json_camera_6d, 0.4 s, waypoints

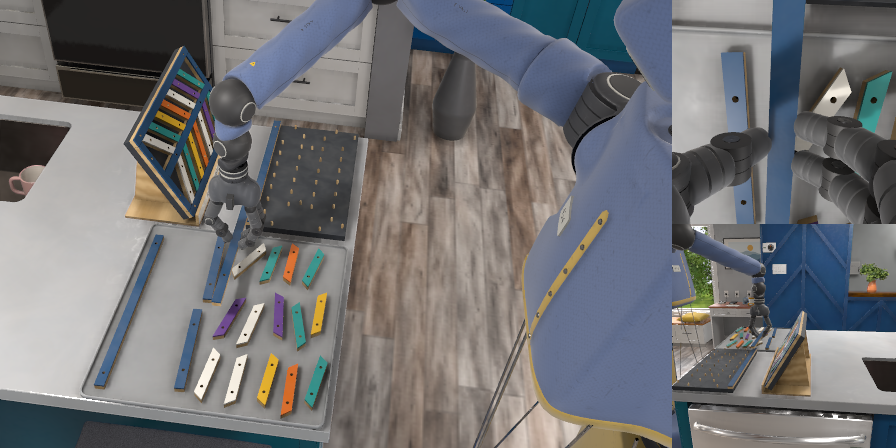R -223 27 1650, -6 73 68, 99 13 -5, 14, tips 0 -21 176, 15 16 178, -15 16 178. Base. Camera 2149, 6 -74 -67
{"arm": {"position": [-0.223, 0.027, 1.650], "rotation": [0.123, -0.671, 0.731, 0.991, 0.129, -0.049], "gripper": 0.014, "thumb": [0.000, -0.021, 0.176], "index": [0.015, 0.016, 0.178], "middle": [-0.015, 0.016, 0.178]}, "base": [0.000, 0.000, 0.000]}

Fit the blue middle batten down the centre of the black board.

{"arm": {"position": [-0.150, -0.058, 1.749], "rotation": [0.123, -0.672, 0.730, 0.991, 0.123, -0.054], "gripper": 0.000, "thumb": [0.000, -0.007, 0.172], "index": [0.015, 0.006, 0.175], "middle": [-0.015, 0.006, 0.174]}, "base": [0.000, 0.000, 0.000]}
